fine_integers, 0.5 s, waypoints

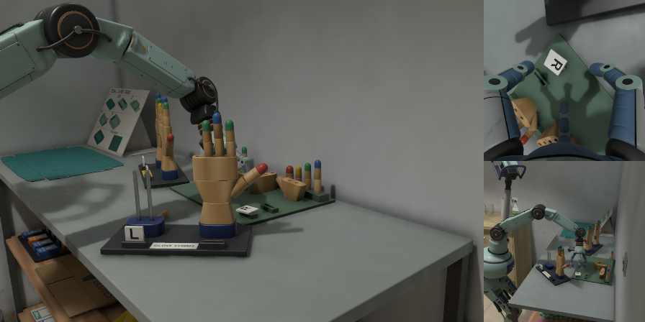R 627 -51 67, 7 -43 -90, -17 88 -44, 93, tips 0 -59 147, 45 26 147, -45 26 147. Base. Camera 24 -882 372, 59 78 -22, 79 -61 -3
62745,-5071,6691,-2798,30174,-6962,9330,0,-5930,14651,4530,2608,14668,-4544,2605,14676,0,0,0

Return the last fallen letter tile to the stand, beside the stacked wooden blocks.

62490,-5117,6314,-2571,28186,-12005,6416,0,-4201,14653,3248,1842,14672,-3222,1843,14680,18,0,0
